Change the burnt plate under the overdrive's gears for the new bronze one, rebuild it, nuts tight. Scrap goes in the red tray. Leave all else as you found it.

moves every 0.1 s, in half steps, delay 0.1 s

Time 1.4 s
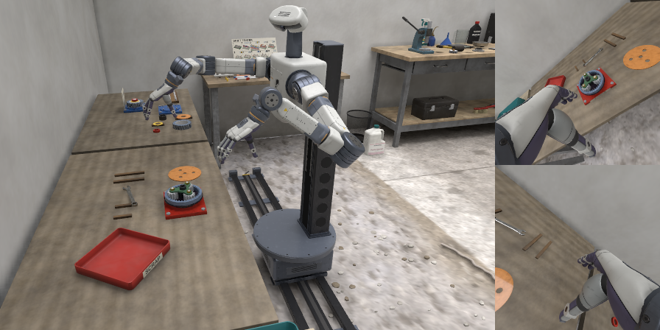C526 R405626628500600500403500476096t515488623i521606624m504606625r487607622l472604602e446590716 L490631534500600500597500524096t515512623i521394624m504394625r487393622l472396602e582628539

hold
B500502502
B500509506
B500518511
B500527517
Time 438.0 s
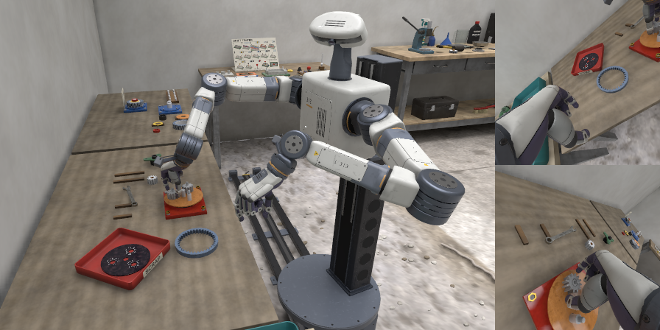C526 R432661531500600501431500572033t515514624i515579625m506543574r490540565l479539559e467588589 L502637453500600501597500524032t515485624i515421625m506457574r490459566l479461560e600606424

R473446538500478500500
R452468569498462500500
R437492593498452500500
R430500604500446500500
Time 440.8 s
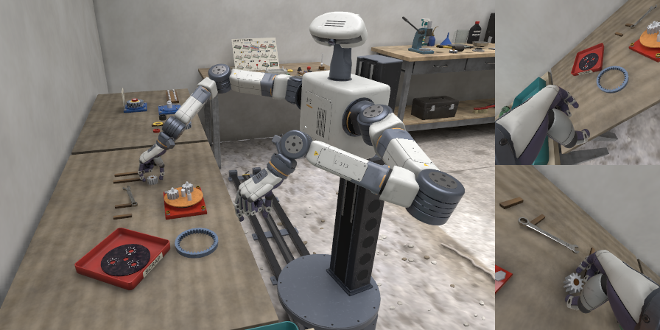C526 R403672574500600499402500479033t515514624i515579625m506543574r490540566l478539559e470590643 L502637453500600501597500524032t515485624i515421625m506457574r490459566l479461560e600606424

Rt500512500i500488500
hold
Rt500511500i500488500
Rt500499500i500499500
Rt501505499i501493498m500500499r500500499l501501499
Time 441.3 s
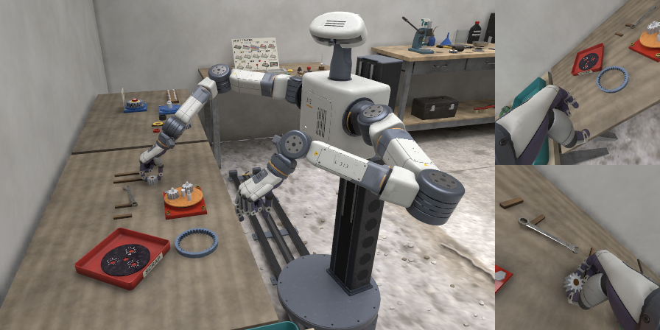C526 R403672574500600499402500479020t515522625i515571626m506543574r490540566l478539559e470590643 L502637453500600501597500524032t515485624i515421625m506457574r490459566l479461560e600606424

Rt501512497i502487496m500500497r500500497l501501498
Rt501516496i502484496l501501497
Rt501516496m500500497r500500497
Rt501511498i501489498m500500497r500500497l500500498
Rt500506499i500493499m500500497r500500497l500500498
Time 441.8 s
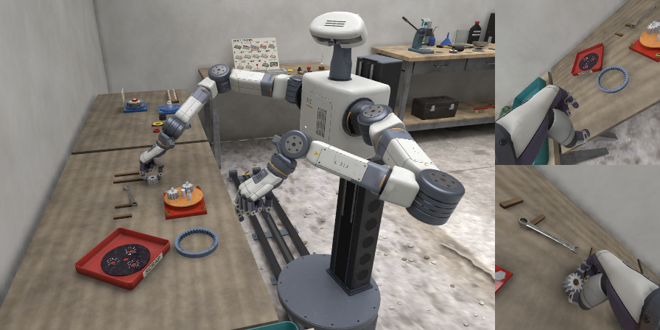C526 R403672574500600499402500479018t515523624i516569625m507543570r490540563l479540556e470590643 L502637453500600501597500524032t515485624i515421625m506457574r490459566l479461560e600606424

Rm500500497r500500497l500500498
Rm500500497r500500497l500501498
Rm500500497l500501498
hold
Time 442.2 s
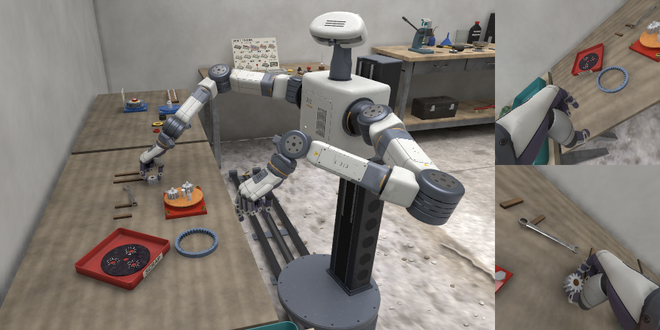C526 R403672574500600499402500479019t515522624i515569625m507543566r490540559l479540553e470590643 L502637453500600501597500524032t515485624i515421625m506457574r490459566l479461560e600606424

R500494500m500501498r500501499l500501498
R500482500
R500468500
R500458500r499501499
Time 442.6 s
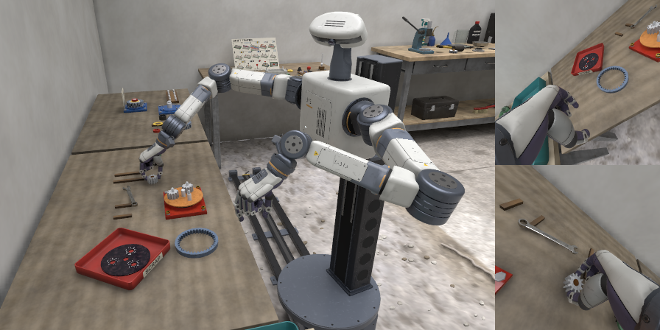C526 R403670574500600500402500479020t515522624i515569626m507544564r490541558l478541551e470590643 L502637453500600501597500524032t515485624i515421625m506457574r490459566l479461560e600606424

R502442498t500508498i501492498e505468505
R505424495t500510498i501490497r500501499
R522422475t501512498i502488497m500501499r500501499
R552442446502498500500t501514497i502487497
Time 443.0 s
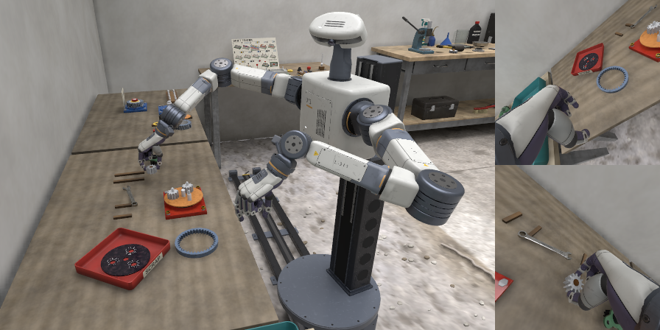C526 R404658573500600499402500479019t515522624i515569625m507545564r490542557l478542551e471584645 L502637453500600501597500524032t515485624i515421625m506457574r490459566l479461560e600606424

R577468418t501515497i502486497
R588484403t501517496i502484496
R590494402
R589496406
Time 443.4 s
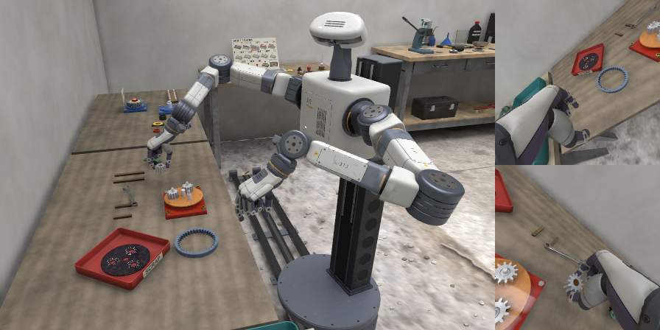C526 R418651557500600500402500478019t515523624i515568625m507545563r490543556l478542551e470580640 L502637453500600501597500524032t515485624i515421625m506457574r490459566l479461560e600606424

R592496404500498500500r500501499e484484428
R589498406e486484418
R587498407e488488415
R580498414498498498500e493490420
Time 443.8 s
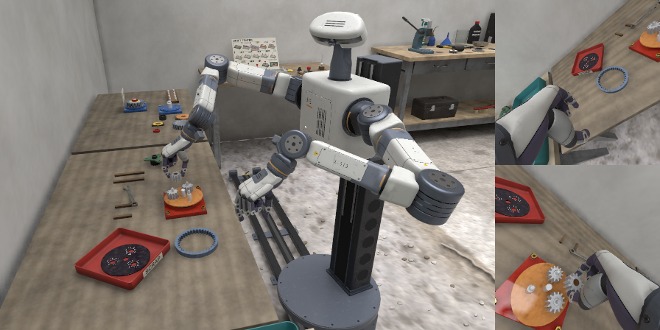C526 R436651538499600500403499477019t515523624i515568625m507545563r490543556l478542551e467577626 L502637453500600500597500524032t515485624i515421625m506457574r490459566l479461560e600606424

R562502436e497496435
R537508462
R517512483
hold
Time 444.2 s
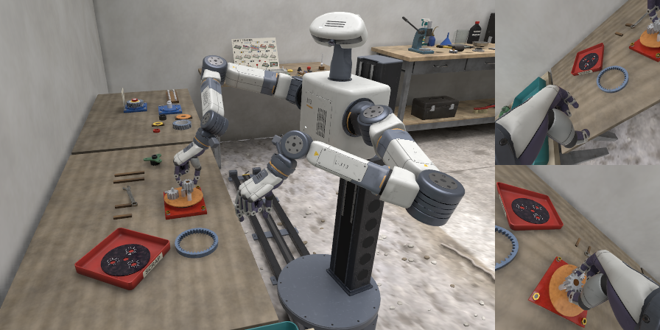C526 R447652527500600500403500476019t515523624i515568625m507545563r490543556l478542551e465576613 L502637453500600501597500524032t515485624i515421625m506457574r490459566l479461560e600606424

hold
hold
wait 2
R500506500502500500500
R500514498
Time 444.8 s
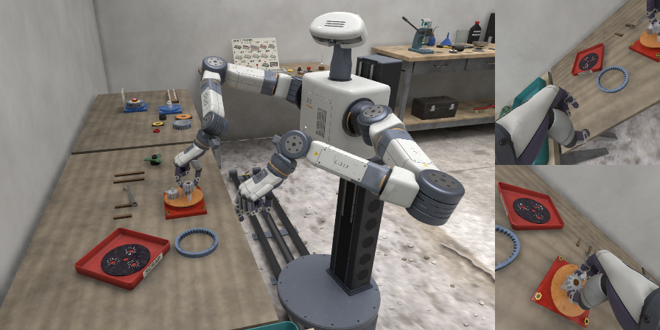C526 R447653526500600500403500476019t515523624i515568625m507545563r490543556l478542551e465577612 L502637453500600501597500524032t515485624i515421625m506457574r490459566l479461560e600606424

R500522498
R498524500
R498522502
R500518502500500502500
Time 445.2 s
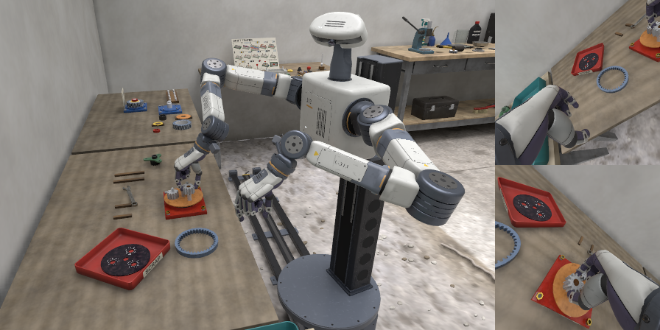C526 R447656526500600501403500476019t515523624i515568625m507545563r490543556l478542551e465579610 L502637453500600501597500524032t515485624i515421625m506457574r490459566l479461560e600606424

R502522500
R500526500
R500524500
R500516500
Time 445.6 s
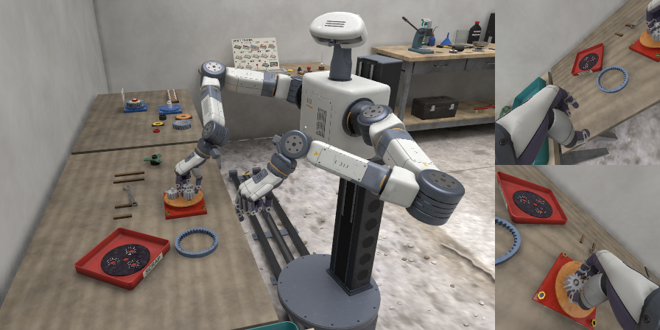C526 R447661526499600500403500476019t515523624i515568625m507545563r490543556l478542551e464581609 L502637453500600501597500524032t515485624i515421625m506457574r490459566l479461560e600606424

R500508500
hold
hold
R500500500t501512497i502488497 Lt500499500i501501500
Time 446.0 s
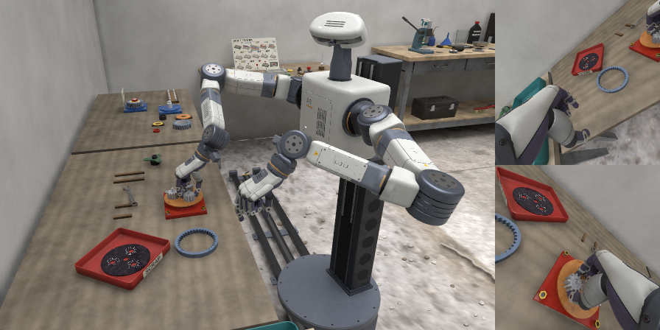C526 R447663526499600500403499476019t515523624i515568625m507545563r490543556l478542551e464583609 L502637453500600501597500524032t515485624i515421625m506457574r490459566l479461560e600606424

Rt500504499i501496499 Lt500494500i501505500m500500499r500500499l500500499
Rt500499500i500501500 Lt500499500i500501500m499500500r500501500l501500500
Rt500497500i500503500 Lm500500501l501500500
Rt500495500i500505500 Lm500500501r500500501
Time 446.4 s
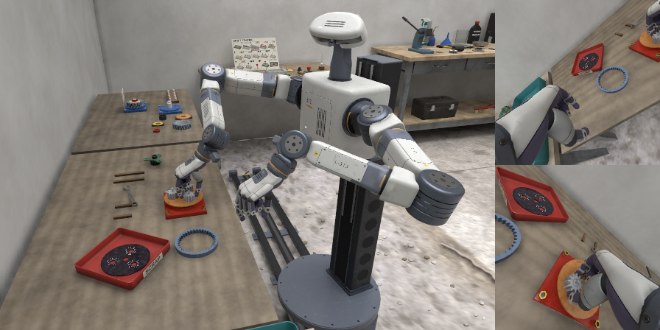C526 R447663526499600500403499476021t515521624i515570625m507545563r490543556l478542551e464583609 L502637453500600501597500524028t515483624i515423625m506457574r490460566l479461559e600606424

Rt500492500i500509500m500499505r500498503l500500503
Rt500495500m500498507r500499503l500499503 Lt500501500
Rt500498500i500504500m500498507r500498506l501498506
Rm500500506r500499503
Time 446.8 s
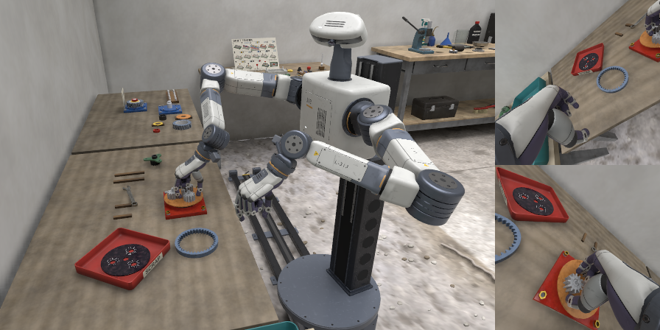C526 R447663526499600500403499476031t515515624i515578625m507544568r490542559l478541554e464583609 L502637453500600501597500524030t515484624i515422625m506457575r490460566l479461560e600606424

Rm500500504l500500503
R500498500m500500503r500500502l500500502 L498500500
R500486500 L488504500504500501500
R501470496r500500502 L471512501508498501500
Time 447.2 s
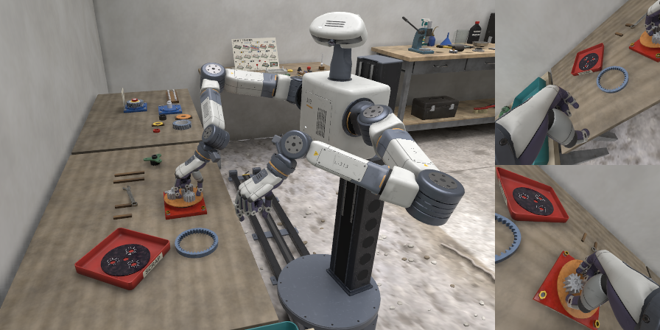C526 R447663526499600500403499476031t515515624i515579625m507543574r490541562l478540558e464583609 L502637453499600501597500524030t515485624i515422625m506457575r490460566l479461560e600606424

R505448483494500497500r500500502l501500501 L443524502518496503500
R509436461487502496500r500500502 L414534506524494504500
R516454428475506492500 L394540504530492505500
R524480397466510488500r500499501 L383546506533490508500
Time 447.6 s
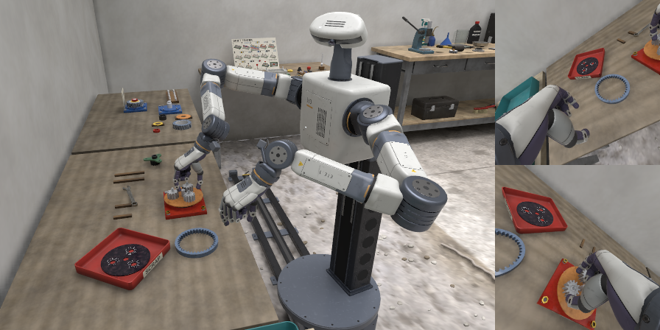C526 R448653521501600494403500477031t515515624i515579625m507543574r490541565l479540559e465579609 L489642455498599513596499527030t515485624i515422625m506457575r490460566l479461560e592611425

R528502385460510487500r500499501 L386548505533490508500
R527508391461510489500 L396550504529492507500
R522526421471506491500 L426552504519494505500
R512544451481504495500 L459558503511496504500e477524514
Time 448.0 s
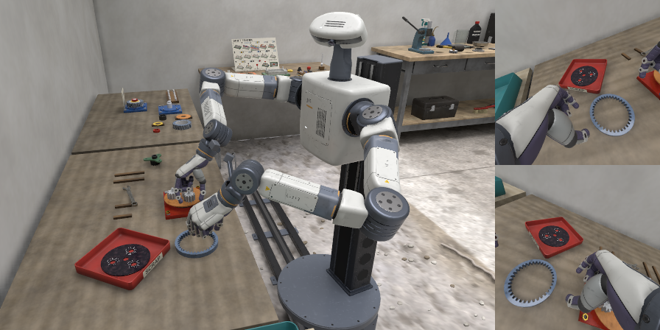C526 R454653499508595470401503484031t515515624i515579625m507543574r490540566l479540559e465585599 L468651457493594534595496531030t515485624i515422625m506457575r490460566l479461560e576620429

R506558479 L484562501
R503562492 L494562499
R502554498 L500554500
R500542500 L500540500
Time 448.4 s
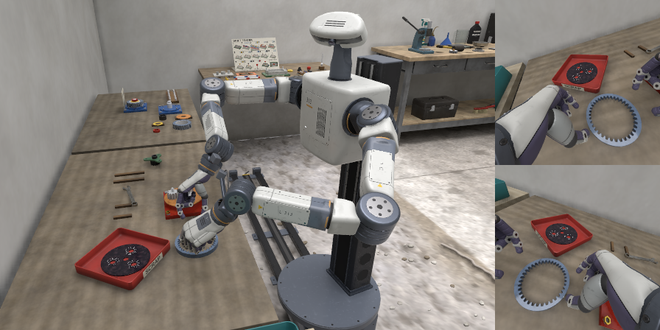C526 R455664494509593464401504484031t515515624i515579625m507543574r490540566l479540559e465593595 L464663457491592537595496532030t515485624i515422625m506457575r490460566l479461560e573625431

R500524502 L500524500
Re500498498
hold
hold
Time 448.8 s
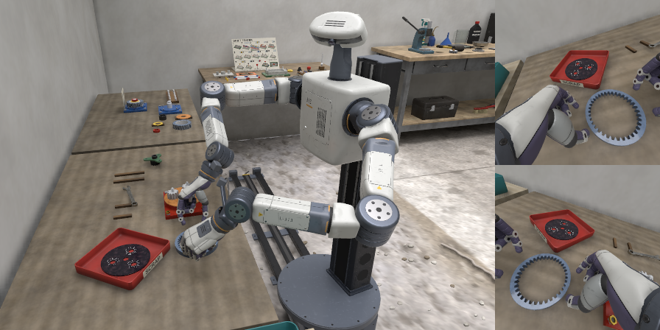C526 R455668494509593464401504484031t515515624i515579625m507543574r490540566l479540559e465596594 L464668457491593537595496532030t515485624i515422625m506457575r490460566l479461560e573627432

hold
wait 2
Lt500498500i505500500m499506498r500505498l501504500
hold
Li505501500m500506499r500505499l501503500
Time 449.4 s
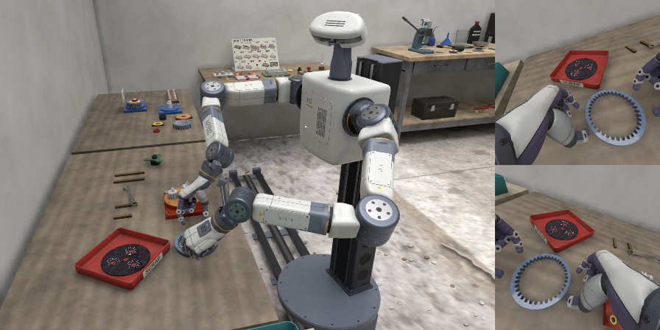C526 R455668494509593464401504484031t515515624i515579625m507543574r490540566l479540559e465596594 L464668457491593537594496533028t515484624i518422625m506460574r490462566l480463560e573627432

Lm500504501r500503501l501501501
Lm500503502r500503502
Lm500502502
Ll501500500
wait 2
Rt501502500i503499500m499497499r500497499l501498499
hold
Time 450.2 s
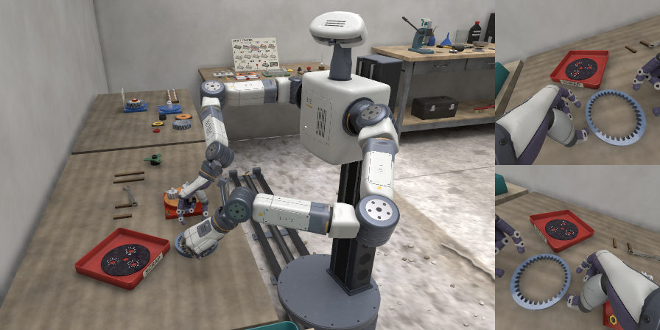C526 R455668494509593464401504485031t515515624i515579625m507543574r490540566l479540559e465596594 L464668457491593537594496533023t515483624i521423625m506466576r491467567l480465560e573627432

Ri503499500m499497499r500497499l501498499
Rt500501500i503500500m500497499r500497499l501498500
Rm500497499r500498500
Ri502500500m500497500r500498500
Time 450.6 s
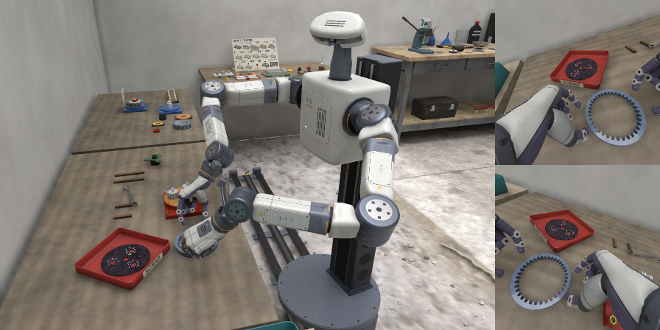C526 R455668494509593464401504485027t515517624i519578625m506539573r490536565l480537558e465596594 L464668457491593537594496533023t515483624i521423625m506466576r491467567l480465560e573627432

Rr500498501l501499501
Rm500498501
Rm500499502r500499501l501499501
Rm500499502r500499501l501499501
Rm500499502
hold
Rm500499501
R500504500 L502504500
R500510500 L502510500
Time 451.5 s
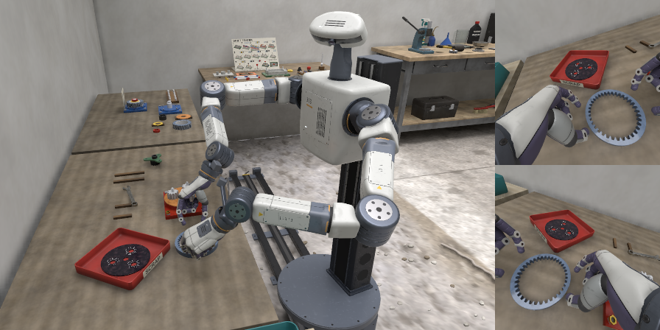C526 R455668494509593464401504484024t515517624i521578625m506535576r491533567l481534560e465596594 L464668457491593537594496533023t515483624i521423625m506466576r491467567l480465560e573627432

R500520500 L504518501
R500526500 L502526500
R500526500 L502528500
R500522500 L500524500
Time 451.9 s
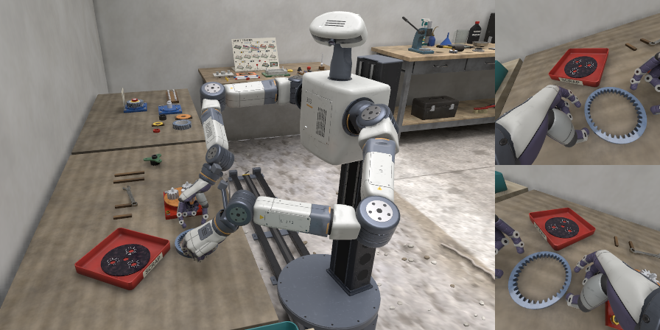C526 R455671494509593464401504484024t515517624i521578625m506534576r491533567l481534560e465598593 L464671457491593537594496533023t515483624i521423625m506466576r491467567l480465560e574628433

R502516500 L500514500
R502508500 L500508500
hold
hold
